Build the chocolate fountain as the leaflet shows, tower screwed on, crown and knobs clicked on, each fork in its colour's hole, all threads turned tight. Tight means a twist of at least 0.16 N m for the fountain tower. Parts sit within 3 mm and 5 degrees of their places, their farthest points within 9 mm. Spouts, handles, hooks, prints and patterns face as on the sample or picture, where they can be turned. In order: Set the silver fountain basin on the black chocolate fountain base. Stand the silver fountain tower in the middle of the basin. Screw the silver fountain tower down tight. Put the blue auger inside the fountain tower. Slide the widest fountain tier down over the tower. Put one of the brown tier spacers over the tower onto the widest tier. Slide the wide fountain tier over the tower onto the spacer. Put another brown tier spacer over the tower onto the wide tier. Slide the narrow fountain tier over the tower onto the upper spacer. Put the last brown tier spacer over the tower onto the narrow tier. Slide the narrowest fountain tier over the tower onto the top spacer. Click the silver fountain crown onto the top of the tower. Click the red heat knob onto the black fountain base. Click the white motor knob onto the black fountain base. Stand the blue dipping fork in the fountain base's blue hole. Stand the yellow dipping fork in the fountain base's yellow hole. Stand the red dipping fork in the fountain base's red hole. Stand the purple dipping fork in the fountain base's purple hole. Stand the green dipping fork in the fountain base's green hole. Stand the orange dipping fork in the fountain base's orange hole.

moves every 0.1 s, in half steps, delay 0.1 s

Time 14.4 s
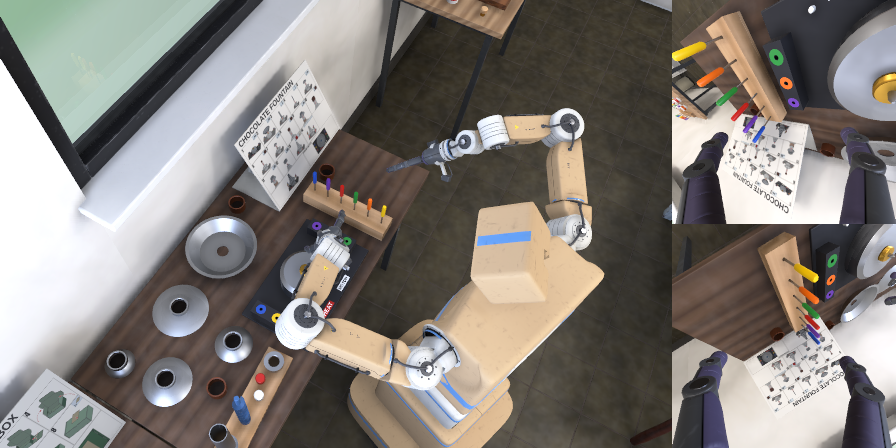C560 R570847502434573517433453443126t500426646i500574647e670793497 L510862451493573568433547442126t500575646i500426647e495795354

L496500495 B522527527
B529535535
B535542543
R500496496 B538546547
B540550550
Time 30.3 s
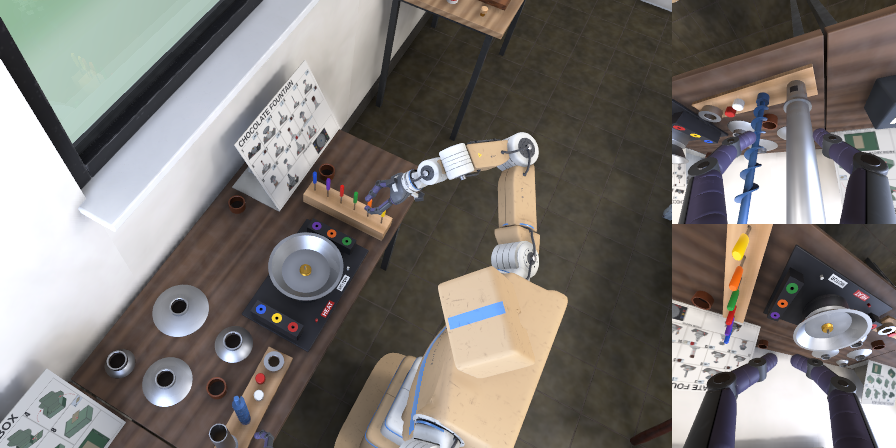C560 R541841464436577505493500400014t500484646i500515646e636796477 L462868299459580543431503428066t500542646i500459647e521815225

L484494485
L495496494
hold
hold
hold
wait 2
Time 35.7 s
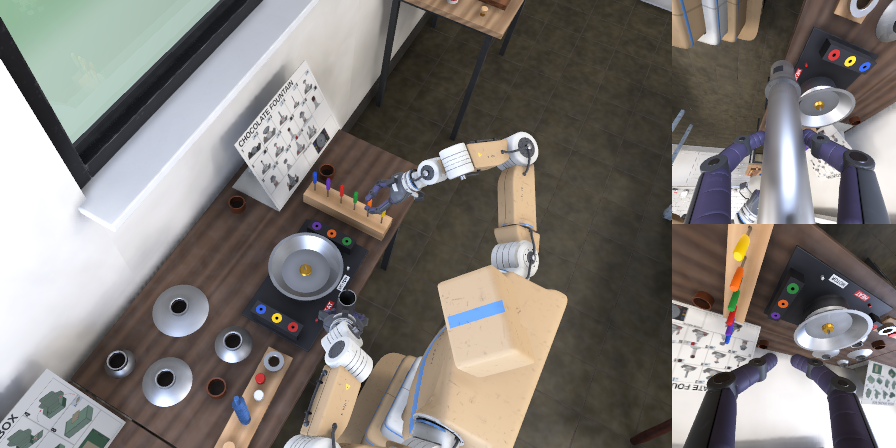C560 R541842464436577505492500400014t500484646i500515646e636796477 L523833378509581557401500516037t500527645i500473646e504773280

L560500593502524499500e512500603
L560500593502524499500e520504601
L560502593502524499500e526508601
L558500594504526498500e531510598
L551500582504522500500
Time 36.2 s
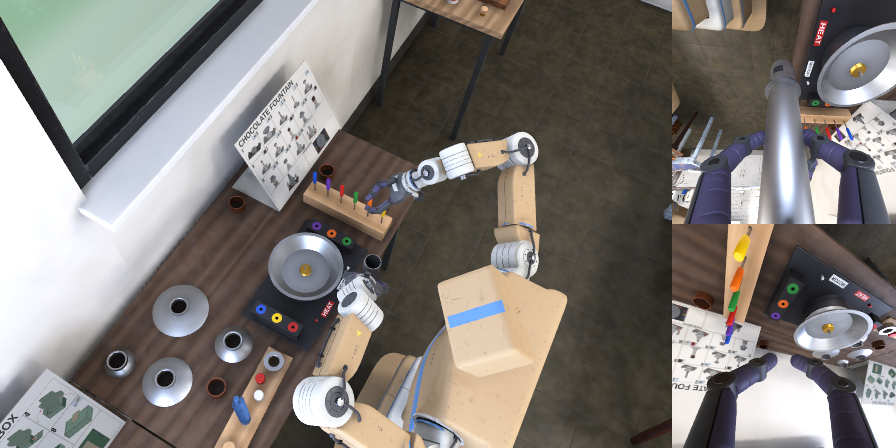C560 R541842464436577505492500400014t500484646i500515646e636796477 L538834400521582554406500535037t500527645i500473646e508773307

L544498568503518501500
L531496545502512499500
L518496529502508499500
hold
L503496501
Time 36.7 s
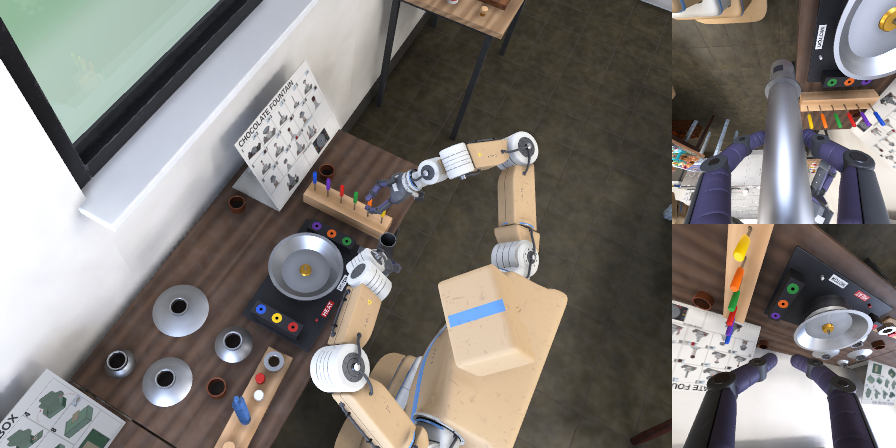C560 R541842464436577505493500400014t500484646i500515646e636796477 L548835416529581551413500549037t500527645i500473646e516775323

hold
hold
hold
L500496496
hold
L498496492
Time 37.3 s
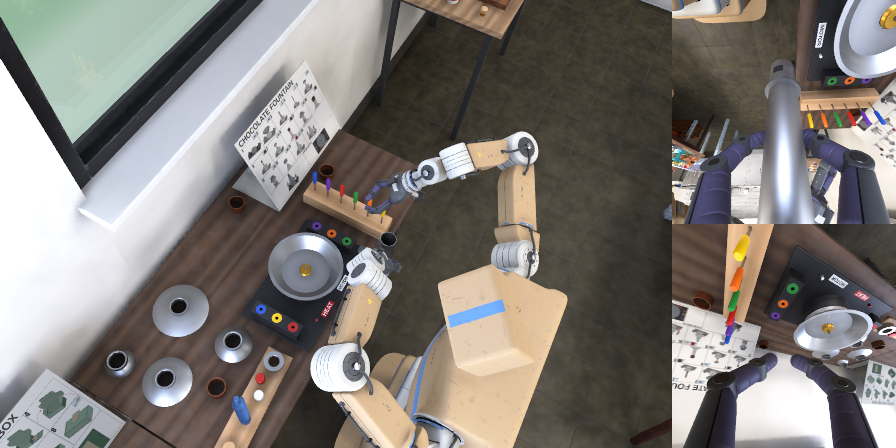C560 R541842464436577505493500400014t500484646i500515646e636796477 L548835416529581551413500549037t500527645i500473646e516775324

L498496492
hold
hold
hold
B502501500
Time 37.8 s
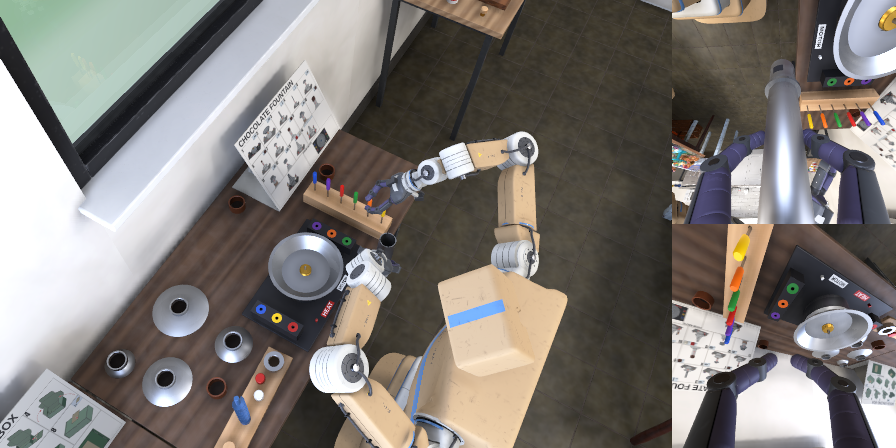C560 R541842464436577505493500400014t500484646i500515646e636796477 L548835416529581551413500549037t500527645i500473646e516775323

B508502500
B516504500
B524506501
B531508501
B536509501
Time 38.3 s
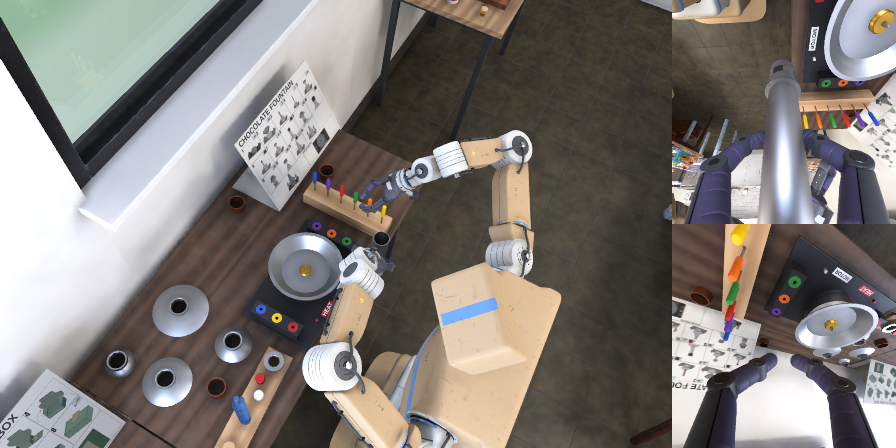C560 R535841466436577505493500400014t500484646i500515646e629796479 L542835417529581551413500549037t500527645i500473646e510775325

B541510500
B544510501
B546511501
B545511501
B543511501
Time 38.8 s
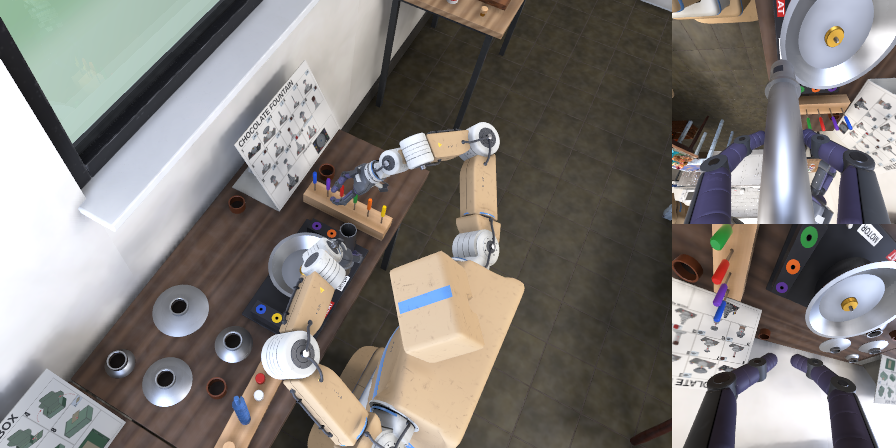C560 R514842471436577504493500400014t500484646i500515646e608796485 L520835423529581551413500549037t500527645i500473646e489775330

B541510501
B537509501
B531508500
B524506500
B517504500
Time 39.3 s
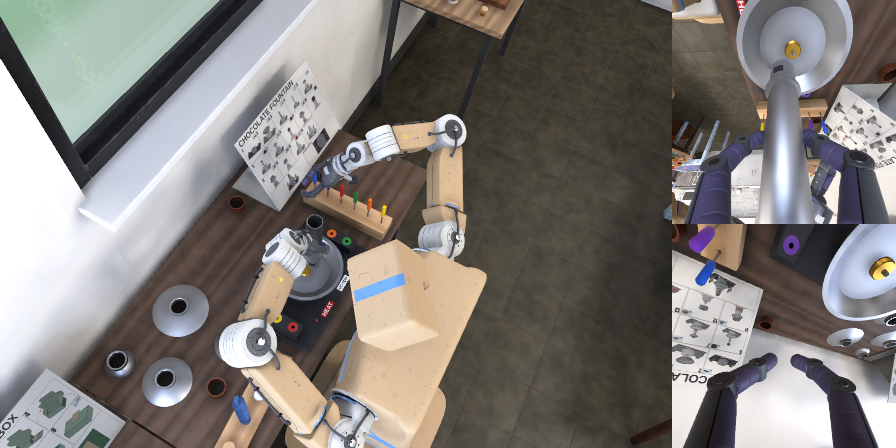C560 R493842477436577504493500400014t500484646i500515646e588796490 L500835428529581551413500549037t500527645i500474646e469775336

B509502501
hold
hold
hold
hold
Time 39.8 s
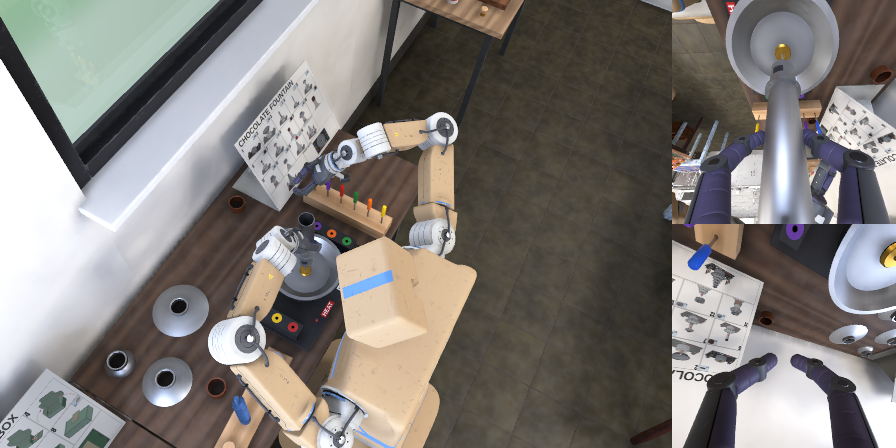C560 R489841478436577504493500400014t500484646i500515646e584796492 L496835429528581551413500549037t500527645i500473646e465775337

hold
hold
hold
L503502496
L502534499
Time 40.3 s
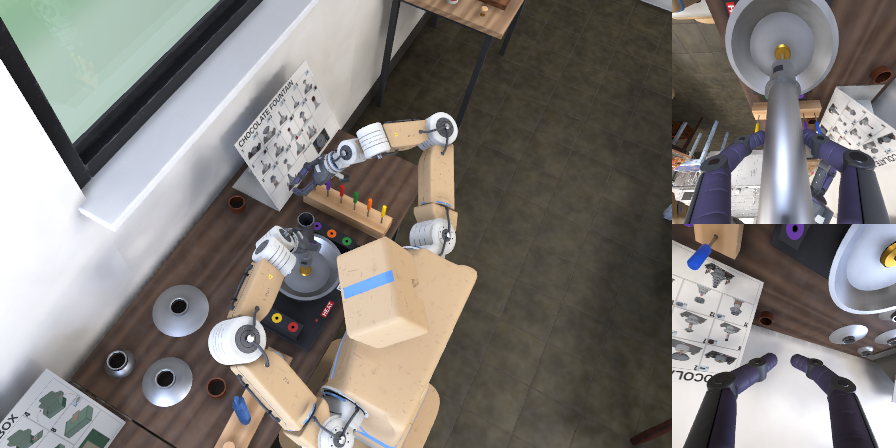C560 R489842478436577504493500400014t500484646i500515646e583796492 L496835429528581551413500548037t500527645i500473646e465775337

L503564501
L503552501
L502518499
hold
hold
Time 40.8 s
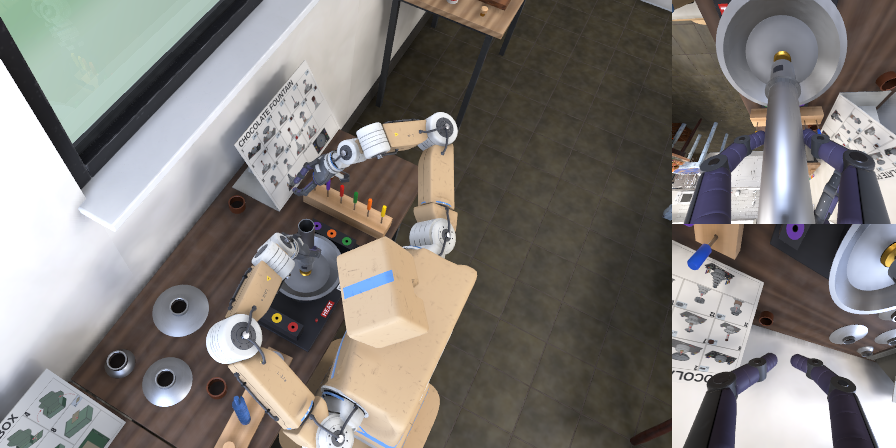C560 R489842478436577504493500400014t500484646i500515646e583796492 L496845430529581551413500548037t500527645i500473646e463780339

hold
hold
hold
hold
L502500495
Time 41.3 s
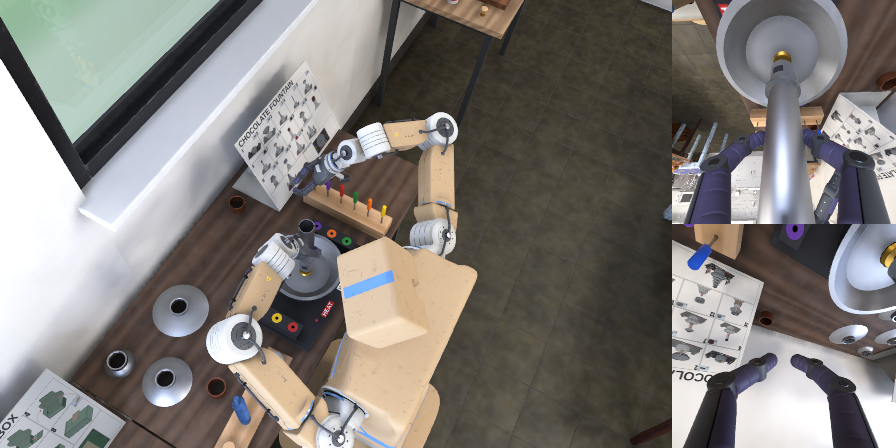C560 R489842478436577504493500400014t500484646i500515646e583796492 L496845430528581551413500548037t500527645i500473646e463780339

L503504496
L503508496
L503508496t500473489i500538483
L503508496
L501506497
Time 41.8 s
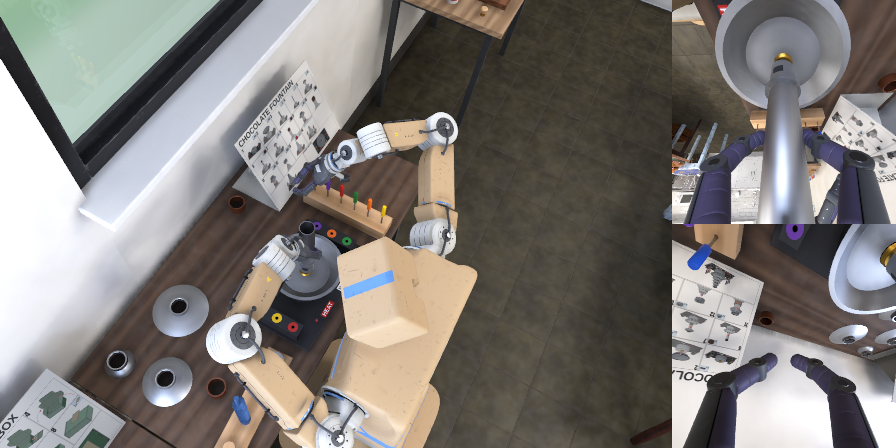C560 R489842478436577504493500400014t500484646i500515646e583796492 L496847430528581551413500548037t500527645i500473646e462781340

L501506497
L500508496
L502508495
L500508496
L501508497
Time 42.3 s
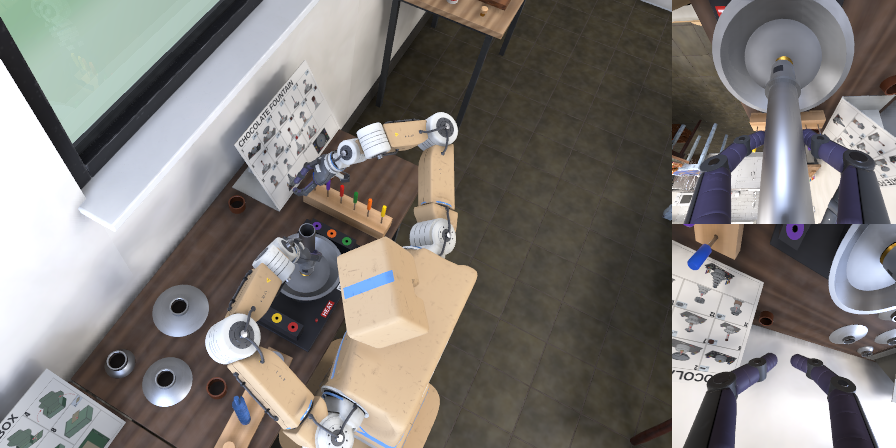C560 R489842478436577504493500400014t500484646i500515646e583796492 L497851430528581551413500548037t500527645i500473646e461783340

L501508497
L503506496
L503496496500500500500
hold
hold
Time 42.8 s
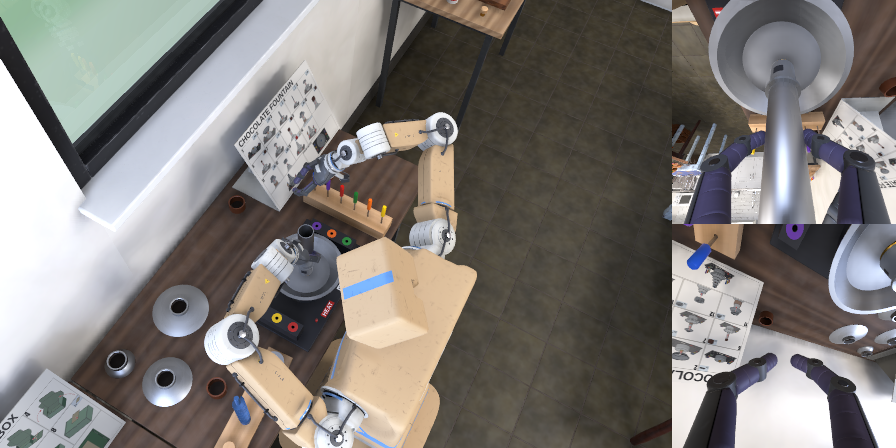C560 R489842478436577504493500400014t500484646i500515646e583796492 L496852430528581552412500548037t500527645i500474646e461784341

hold
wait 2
R502490490503494496500t500495500i500505500 L507496497t500478492i500531488
R504484480505486493500t500483500i500517500 L506496495t500491498i500512497
R506478471508478489500t500478500i500522500 L502486490t500501500i500499500
R508474465509472487500 L498472481t500502500i500497500
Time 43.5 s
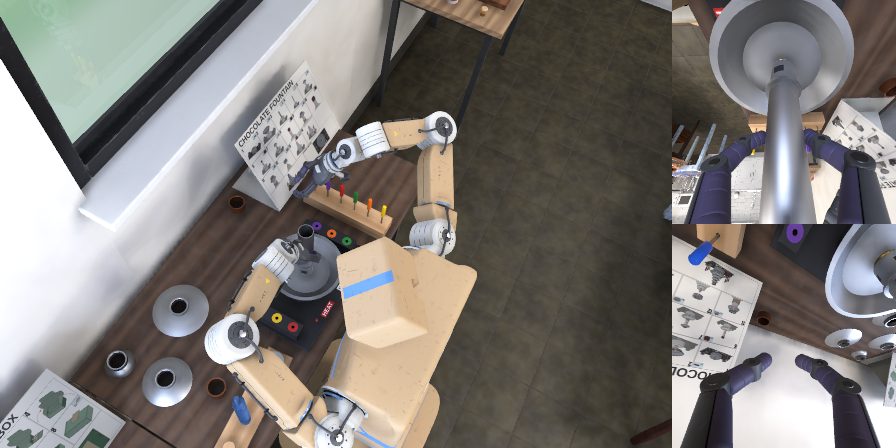C560 R489840475438579502500502400034t500473646i500524647e582794491 L496852430528581551412500548039t500529646i500474646e461784341

R508468461511466486500 L485452463t500503500i500495500
R504468458511466486500e474460483 L472440447502496499500t500506500i500492500
R504470458511468486500e475452476 L457448430502490499500t500505500
R503470461511468486500e476448474 L444468416502486499500t500503500
R505470464511468486500e475448470 L437486410500484500500
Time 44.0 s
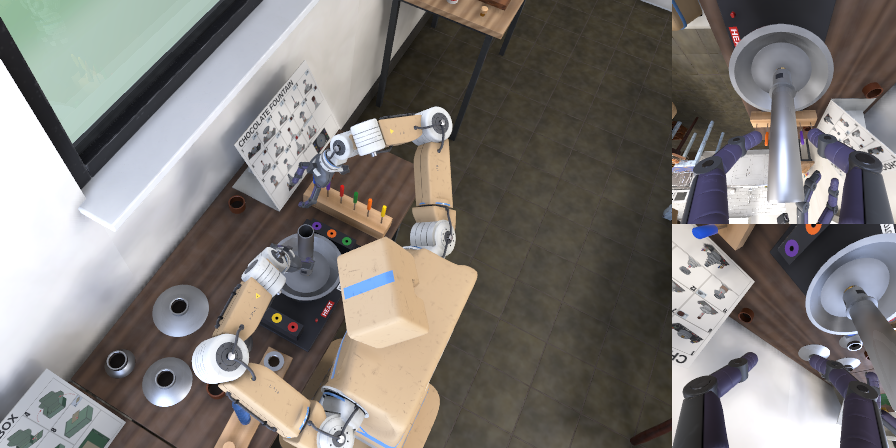C560 R491834467448585494526509404059t500461646i500538646e577785487 L490841420527580553411499545052t500536646i500467646e457778328

R506470462510468484500e475446466 L434494408500484500500
R508472461510468484500e473450462 L433500406500484500500
R506470462511468486500e471452458 L433502406502486499500
R506470462511468486500e469452455 L434502408502486499500
R505472460511468486500e470452450 L434500408500486500500
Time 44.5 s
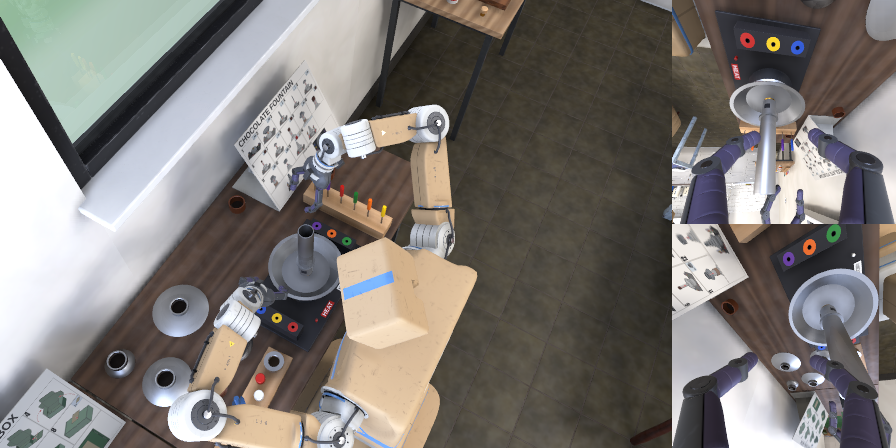C560 R492826456464593489557513418060t500461646i500538646e571772478 L471840395518579559405499531055t500536646i500465646e449780301

R507474459513468485500e469454448 L434500408500484500500
R507476459513468485500 L434500408502484499500
R507482459511468486500 L434500409500484500500
R508486456510468484500 L432500409500484500500
R508492456510468484500 L434500409500486500500
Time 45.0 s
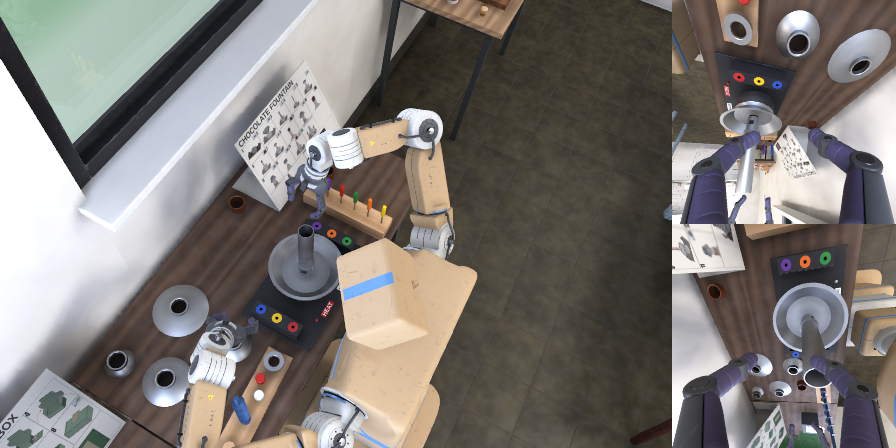C560 R494821447478597491577511437060t500461646i500538646e563761466 L454841374511578562402500518055t500536646i500465646e449787275

R508498456511468486500e471474443 L434500409500486500500e530530428
R510504455511466486500e475474439 L434500409500484500500e531528434
R511506457511468486500e474480441 L436498413500484500500e529530444
R509506463509472487500e472488451 L443498423500486500500e524526457
R507506468508476489500e474492459 L451500435500488500500
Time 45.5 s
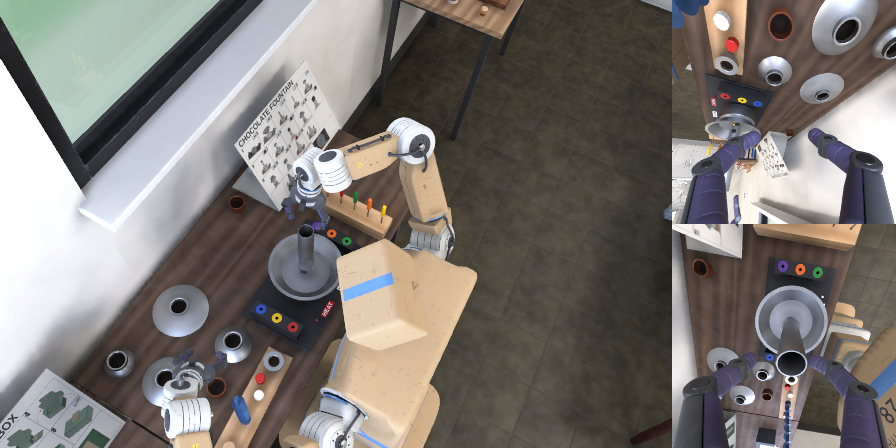C560 R496821436493600496593505463060t500461646i500538646e556754452 L437841351503577564400500505055t500536646i500465646e457796256

R506504480505484493500e482494471 L468498456500492500500
R506502488502490495500 L481498474498494501500
R505500496 L493496490
hold
L503496501
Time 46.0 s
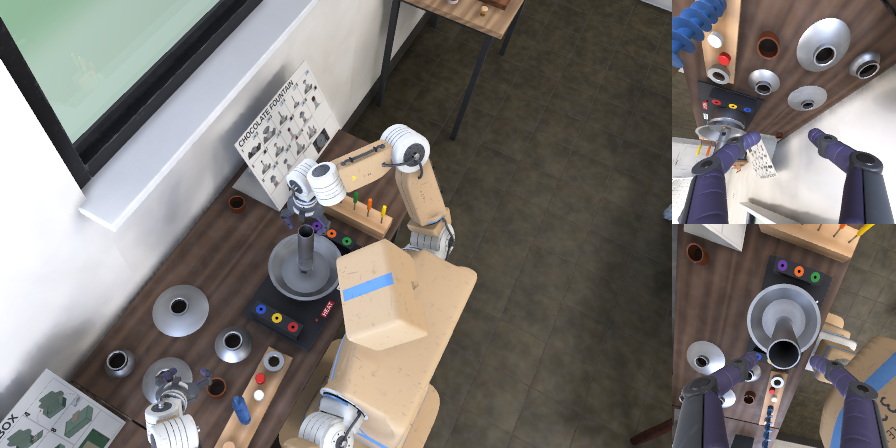C560 R496823431500600500597500476060t500461646i500538646e553753445 L428842340499577564400501498055t500536646i500465646e460799250

hold
hold
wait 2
R505500502 L504496505
R506500504 L505496506
hold
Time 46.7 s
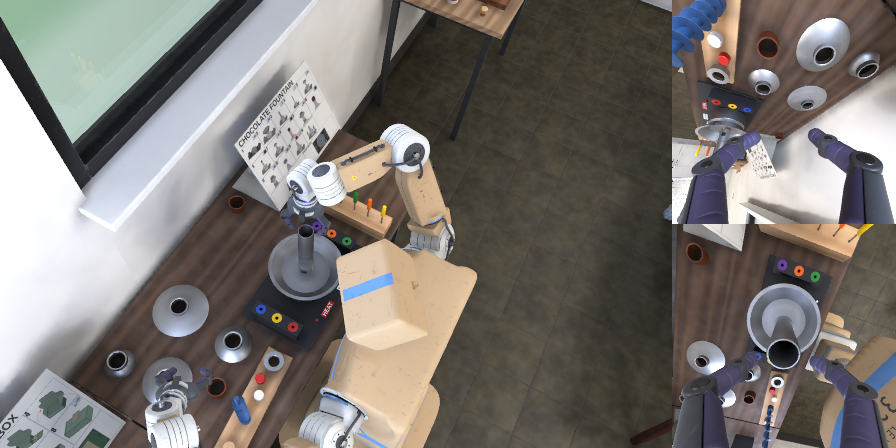C560 R496823431500600500597500476060t500461646i500538646e553753445 L428842340499577564400500498055t500536646i500465646e460799251

L504496503
hold
hold
R501510502t500505500i500495500
R501522502
R502526504t500505500i500495500
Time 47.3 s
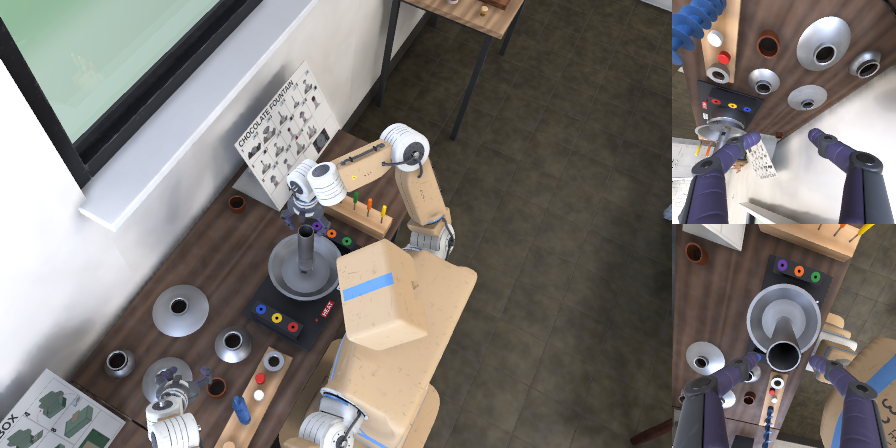C560 R496825431500600500597500476055t500464646i500536646e552753446 L428841341499577564400500498055t500536646i500465646e460798251

R502524504499500503500t500505500i500495500
R503516501t500505500i500495500
R503504501500506500500t500505500i500495500
R503498501500542500500t500505500i500495500
R503498501500584500500t500505500i500501500
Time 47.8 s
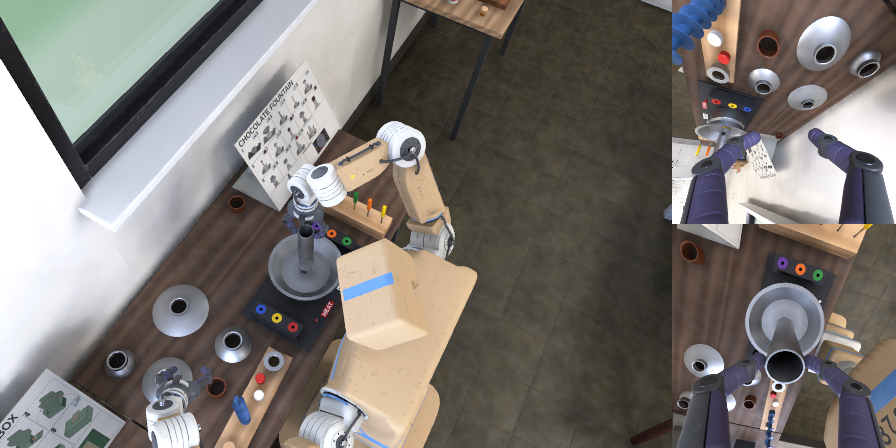C560 R496829431500600500596500471042t500471646i500530647e551755450 L428841341499577564400500498055t500536646i500465646e460798251

R503500501500604500500t500501500i500499500e495504503
R503500501500610500500t500505499i500490498
R504498500500610500500t500510497i500480495e500500496
R504498500500608500500t500514496i500476493
R503498501500610500500i500478493e500498496
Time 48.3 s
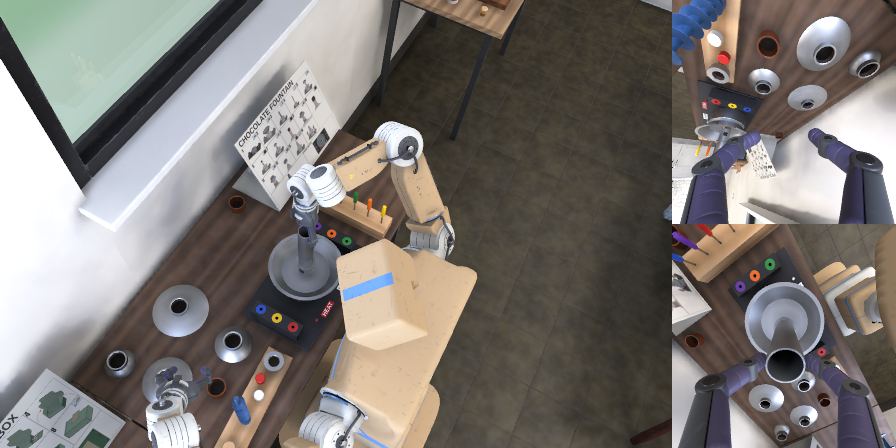C560 R496829431500600500534500406038t500473646i500529647e550757451 L428842341499577564400500498055t500536646i500465646e460799251

R503498501498608501500t500515495i500478493
R503498501501608502500e499498498
R503498501500610500500
R503498501500608500500i500478493e499498494
R503498501498610501500
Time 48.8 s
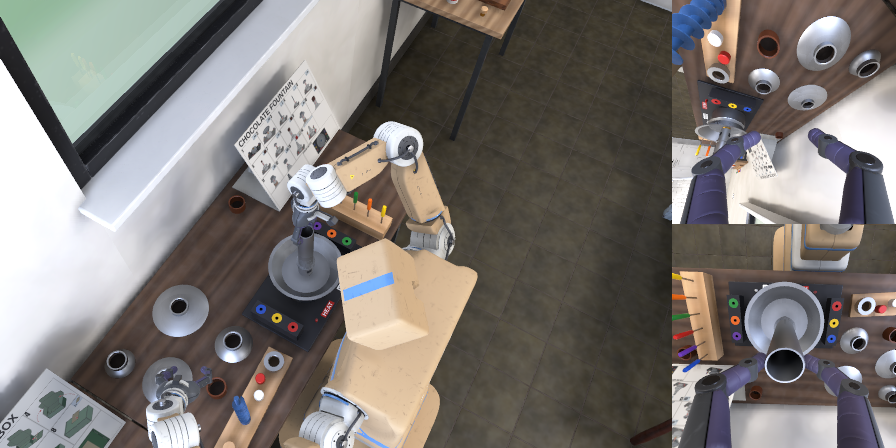C560 R496829431500600500443500418037t500473646i500528646e550757451 L428841341499577564400500498055t500536646i500465646e460798251

R503498501501612502500e502498495
R501498502498610501500
R500498500500610500500e496500497
R501498502498608501500e497500499
R501498502501590502500
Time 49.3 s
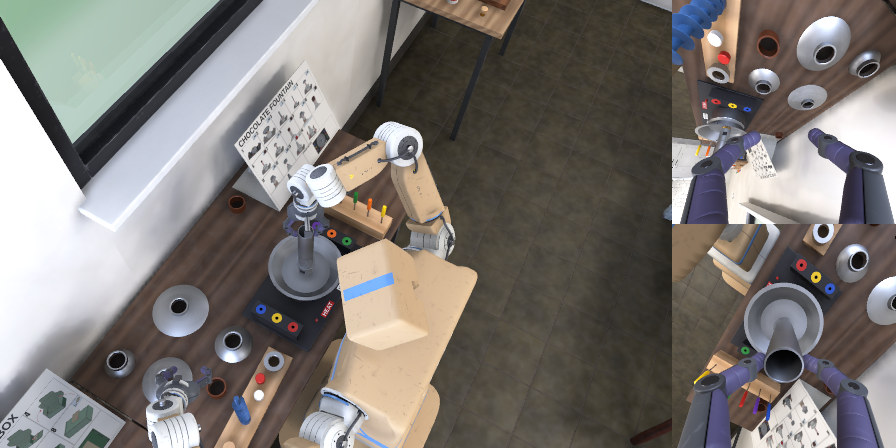C560 R496829431500600500400500502037t500472646i500527646e549757451 L428841341499577564400500498055t500536646i500465646e460798251

R501498502501572502500
R501498502500542500500
hold
hold
R501496502501500502500
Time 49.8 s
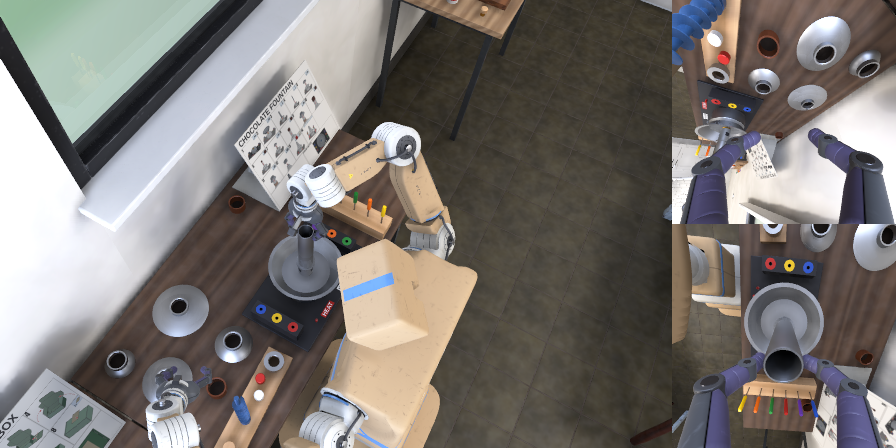C560 R496830431501600500410501544037t500472646i500527646e549758452 L428841341499577564400500498055t500536646i500465646e459798251

hold
R503498501500500500500
hold
hold
R503498501
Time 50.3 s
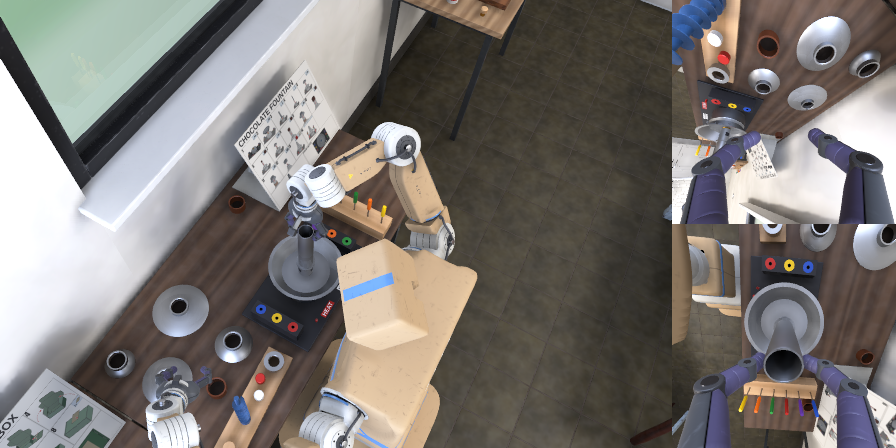C560 R496830431501600500411501545037t500472646i500527646e548758452 L428841341499577564400500498055t500536646i500465646e459798251

R503498501500500500500
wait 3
Ri500481494
Rt500507498i500491498
R503498501499498503500t500499500i500500501
Rt500498500i500502500
R503498501501500502500t500496500i500504500
Rt500494500i500507499
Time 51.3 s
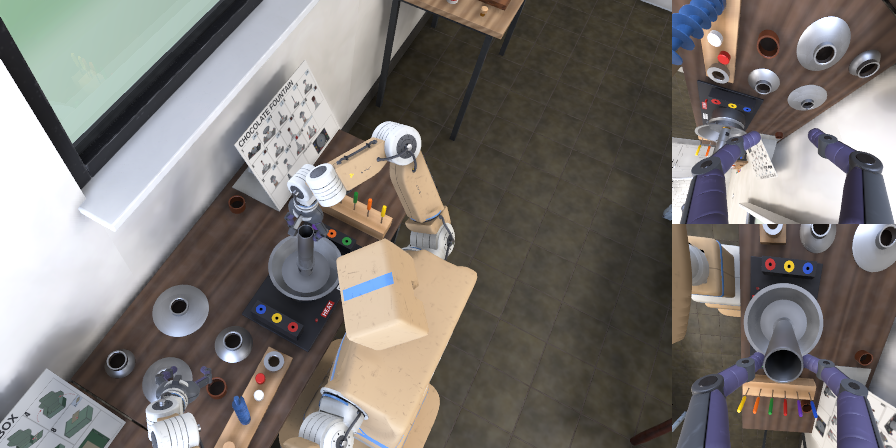C560 R496829431500600500410500544042t500470646i500528647e549758452 L428841341499577564400500498055t500536646i500465646e460798251

Rt500494500i500506500
Rt500497500
hold
R503498501500470500500t500501500
R503498501500426500500
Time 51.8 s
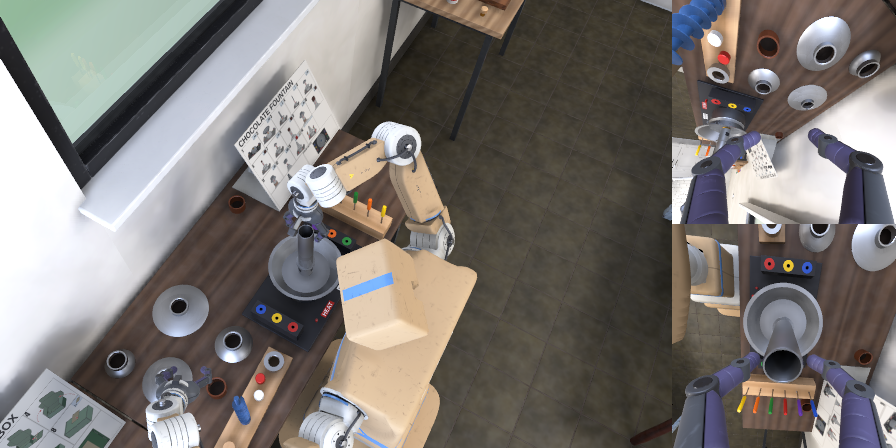C560 R496830431500600500410500543053t500464646i500534647e549758452 L428841341499577564400500498055t500536646i500465646e460799251

R503498501500396500500
R504498500500386500500e512486483
R504498500500384500500
R504498500500384500500
R503498501500386500500e501498493
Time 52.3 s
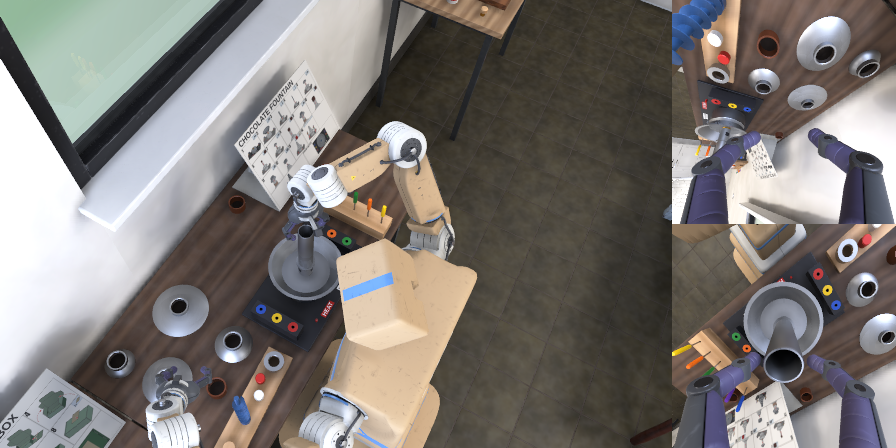C560 R496830431500600500412500452053t500465646i500535647e551755449 L428841341499577564400500498055t500536646i500465646e460798251

R503498501500386500500e496502500
R503498501500384500500
R503496501500384500500e494502501
R504496500500382500500
R504498500500382500500e496502500
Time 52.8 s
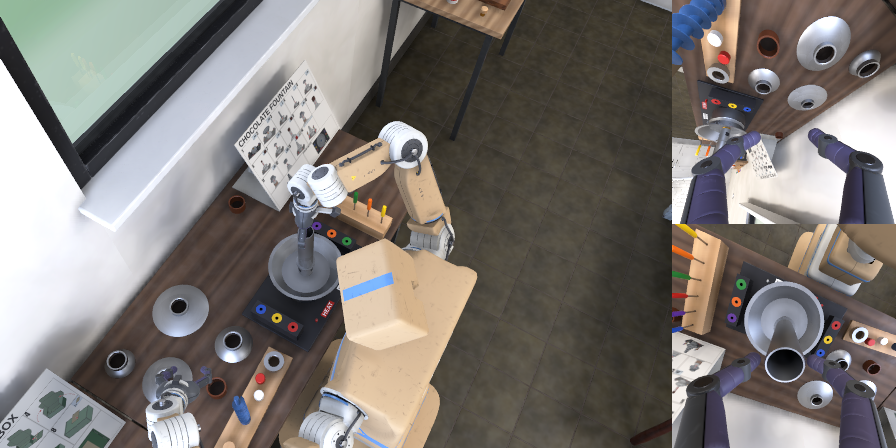C560 R496829431500600500485500401053t500465646i500535647e552754449 L428841341499577564400500498055t500536646i500465646e460798251

R503498501500386500500e495502498
R503498501500386500500
R503498501500384500500e496500497
R504498500501384502500
R503500501501382502500e495504503
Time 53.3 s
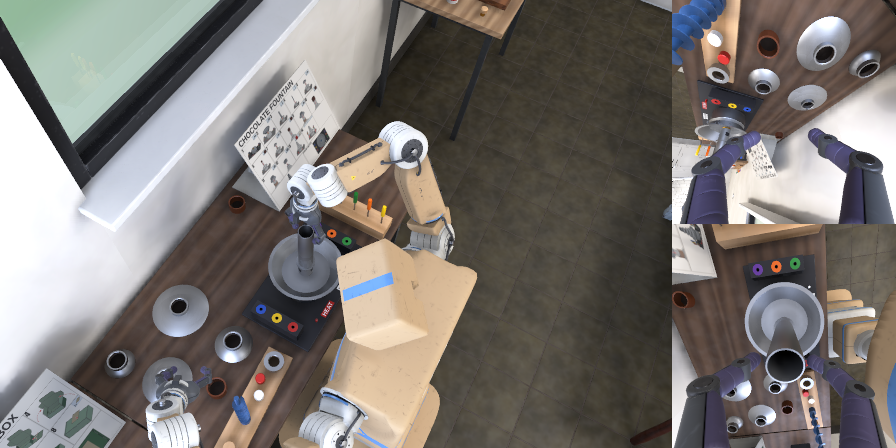C560 R496829431500600500584500446053t500465646i500535647e552754448 L428841341499577564400500498055t500536646i500465646e460798251

R504498503500386500500
R503498501500382500500e491504500
R504496500500382500500
R504498500500386500500e496502500
R504498500501384502500e494504501
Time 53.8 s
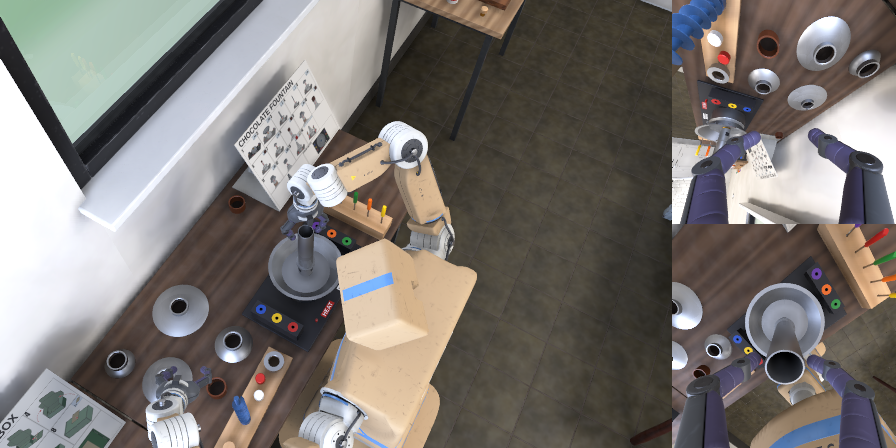C560 R496829431500600500590500544053t500465646i500535647e552754449 L428841341499577564400500498055t500536646i500465646e460798251

R503500501501384502500
R503498501500384500500e496500497
R503496501500384500500
R503498501500386500500e494504501
R505498502500394500500
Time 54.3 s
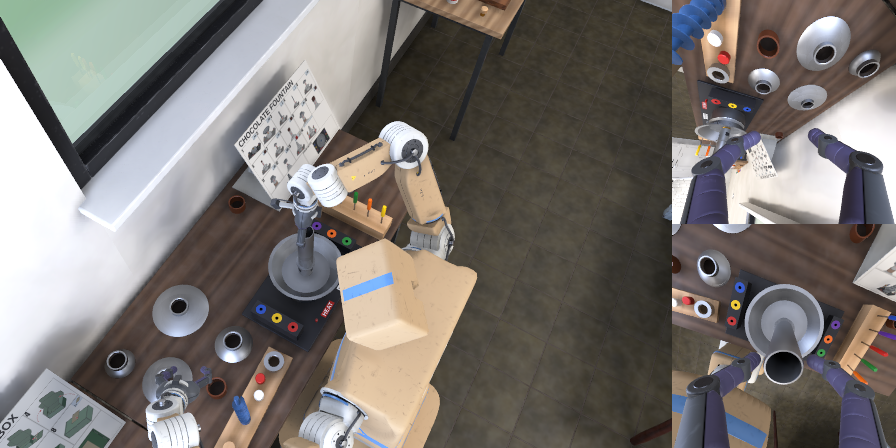C560 R496829431500600500509500600053t500465646i500535647e552754448 L428841341499577564400500498055t500536646i500465646e460798251

R505500502500412500500
R503498501500444500500
R503498501500474500500
hold
hold
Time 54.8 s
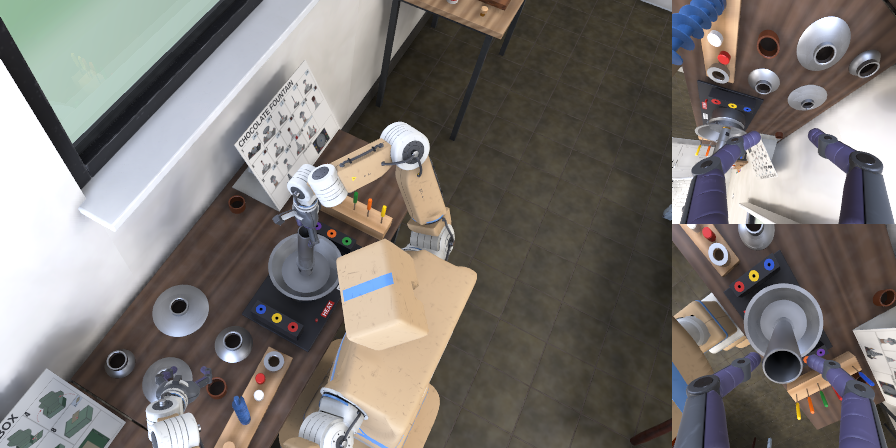C560 R496829431500600500456500590053t500465646i500535647e553754448 L428841341499577564400500498055t500536646i500465646e460799251

Rt500505500i500495500
hold
Rt500505500i500495500
Rt500502500i500495500
Rt500499500i500495500
Rt500499500i500495500
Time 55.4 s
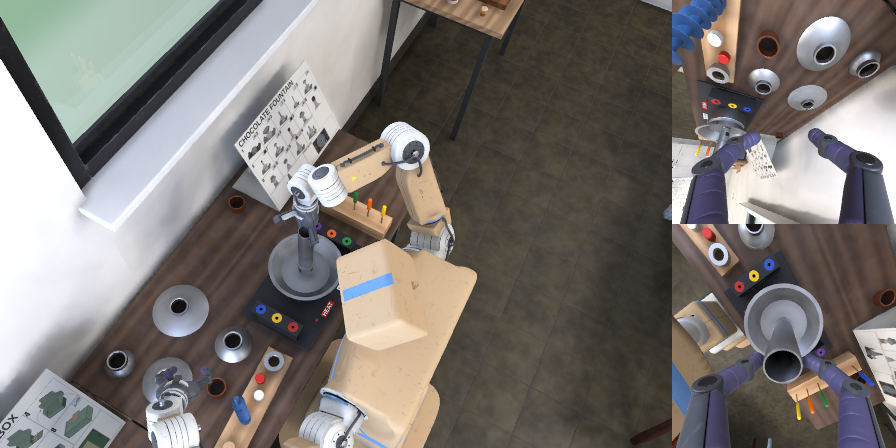C560 R496829431500600500456500590043t500469646i500529647e553754448 L428841341499577564400500498055t500536646i500465646e460799251

Rt500502500i500498500
Rt500508498i500490497
Rt500514496i500483494
Rt500516496i500479493
hold
Ri500479493
R503498501500510500500
R503498501500550500500
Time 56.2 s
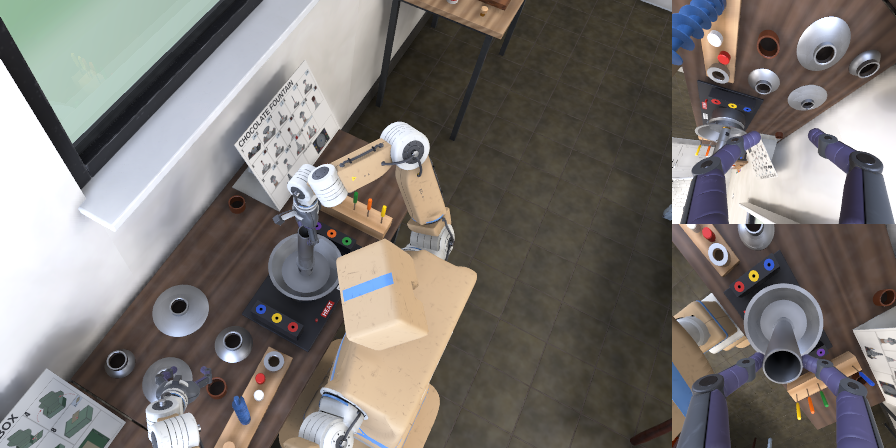C560 R496829431500600500456500590038t500471646i500526646e553754448 L428841341499577564400500498055t500536646i500465646e460799251

R503498501501590502500
R503498501501612502500
R503498501500614500500
R503498501500614500500e489506505
R502498499500616500500
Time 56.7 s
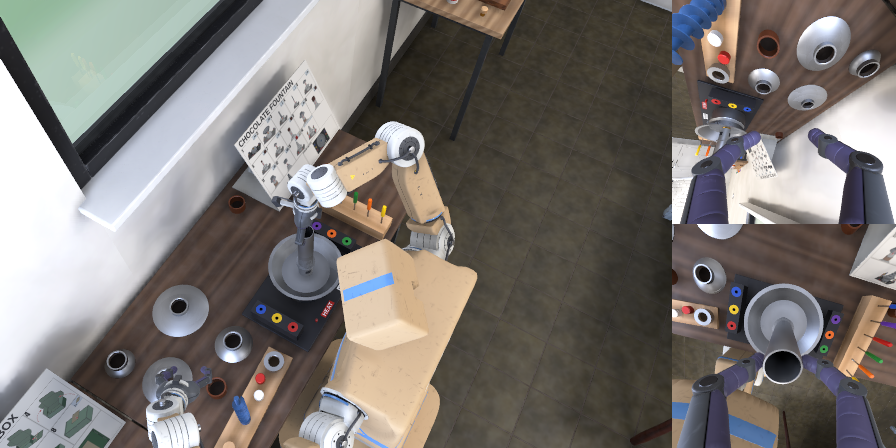C560 R496830431500600500528500596038t500471646i500526646e550756451 L428841341499577564400500498055t500536646i500465646e460799251

R502498499500616500500e497500499
R503498501500616500500
R503498501501616502500e500498496
R501498502501616502500
R501498502500616500500e500498496
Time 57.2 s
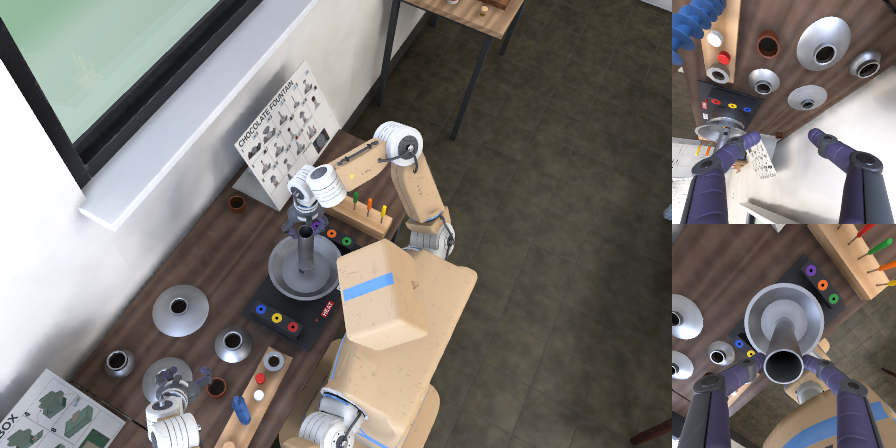C560 R496830431500600500599500515038t500472646i500527646e550757451 L428842341499577564400500498055t500536646i500465646e460798251

R501498502498616501500e500498496
R501498502500614500500e500498496
R503498501500614500500e497502499
R503498501500616500500e496500497
R501498502501618502500e497502499
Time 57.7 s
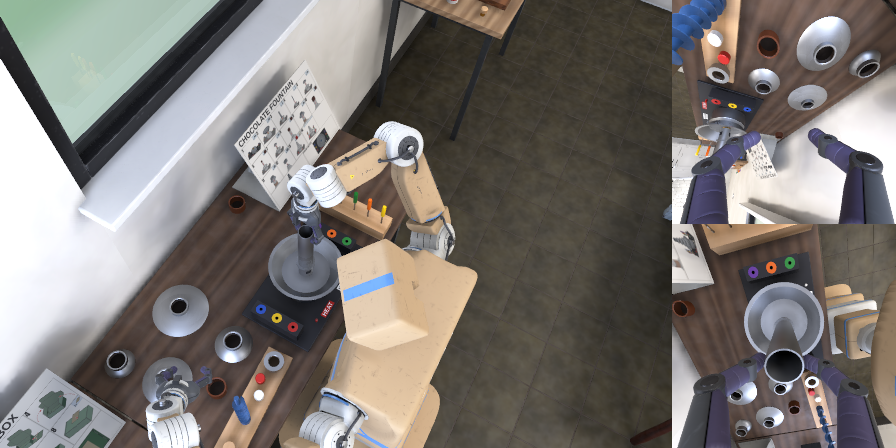C560 R496830431500600500564500423038t500472646i500527646e550757451 L428842341499577564400500498055t500536646i500465646e459798251

R501498502501616502500e498500496
R503498501500614500500e497500499
R504498503500614500500e497500499
R502498504500616500500i500476492e496502500
R501498502500616500500e499500498
